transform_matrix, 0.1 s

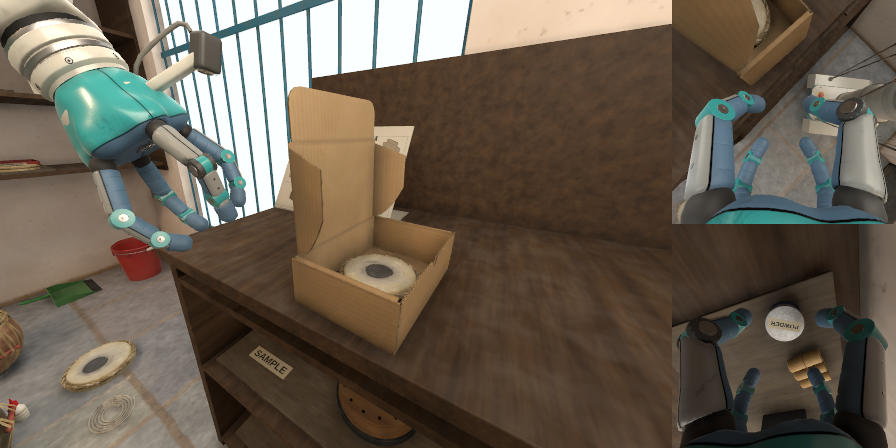R 293 -799 84, 0 1 -100, -98 20 0, 82, tips 0 -48 123, 47 0 123, 0 47 123, -48 0 123. L 402 97 170, 5 -50 -86, -63 -69 36, 53, tips 0 33 123, 33 0 123, 0 -33 123, -33 0 123. Base. Head -5 21. Camera 171 -8 245, 93 -7 -35, -8 -100 0
right matrix: -0.195 -0.981 -0.001 0.293 -0.981 0.195 0.006 -0.799 -0.006 0.002 -1.000 0.084; gripper: 0.082; thumb: 0.000 -0.048 0.123; index: 0.047 0.000 0.123; middle: 0.000 0.047 0.123; ring: -0.048 0.000 0.123
left matrix: 0.773 -0.633 0.055 0.402 -0.526 -0.686 -0.503 0.097 0.356 0.360 -0.862 0.170; gripper: 0.053; thumb: 0.000 0.033 0.123; index: 0.033 0.000 0.123; middle: 0.000 -0.033 0.123; ring: -0.033 0.000 0.123
base: 0.000 0.000 0.000
head: -0.080 0.358

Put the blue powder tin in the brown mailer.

right matrix: -0.199 -0.980 -0.003 0.292 -0.980 0.199 -0.001 -0.799 0.002 0.003 -1.000 0.083; middle: 0.000 0.048 0.123
left matrix: 0.772 -0.633 0.055 0.401 -0.526 -0.686 -0.504 0.098 0.356 0.360 -0.862 0.170; index: 0.034 0.000 0.123; middle: 0.000 -0.034 0.123
